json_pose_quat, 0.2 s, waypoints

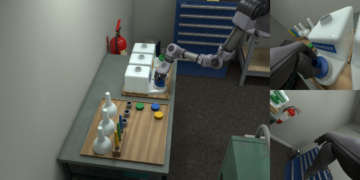R 310 -299 235, 56 -32 -77, 83 26 49, 96, tips 15 -12 123, 26 105 124, 5 106 125, -16 106 122, -40 102 103. L 440 431 111, 3 1 -100, 9 -100 -1, 24, tips 13 -26 124, 22 -66 125, 5 -64 125, -12 -43 56, -28 -40 50. Base. Camera -584 1511 1234, 59 -50 -63, -65 -76 -1
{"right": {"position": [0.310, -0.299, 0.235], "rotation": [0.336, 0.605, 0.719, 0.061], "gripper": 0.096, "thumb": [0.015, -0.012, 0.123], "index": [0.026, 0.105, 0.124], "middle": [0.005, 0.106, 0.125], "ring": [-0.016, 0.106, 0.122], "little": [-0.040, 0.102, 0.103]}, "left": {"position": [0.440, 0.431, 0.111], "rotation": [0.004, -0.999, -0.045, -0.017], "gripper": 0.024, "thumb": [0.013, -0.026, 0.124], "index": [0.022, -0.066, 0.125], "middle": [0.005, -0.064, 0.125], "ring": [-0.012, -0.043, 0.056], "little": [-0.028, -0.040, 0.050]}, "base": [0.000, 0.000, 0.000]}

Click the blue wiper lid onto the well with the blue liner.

{"right": {"position": [0.309, -0.300, 0.235]}, "left": {"position": [0.436, 0.425, 0.094], "rotation": [0.000, -0.999, -0.045, -0.015], "gripper": 0.009, "thumb": [0.021, -0.065, 0.107], "index": [0.020, -0.045, 0.118], "middle": [0.005, -0.046, 0.117], "little": [-0.028, -0.040, 0.051]}}
